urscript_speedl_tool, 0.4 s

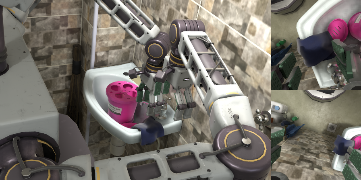R 183 628 860, 0 100 0, -43 0 90, 112. L 142 763 1041, 0 100 1, -43 -1 90, 70. Camera 1634, 7 56 82, 99 -13 0

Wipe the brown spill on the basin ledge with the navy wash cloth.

speedl(in_tool([0.000, 0.000, 0.000, 0.00, 0.00, 0.00]), a=5) # right
rq_move(0) # right
speedl(in_tool([-0.016, -0.039, 0.074, 0.00, 0.01, 0.00]), a=5) # left
rq_move(96) # left
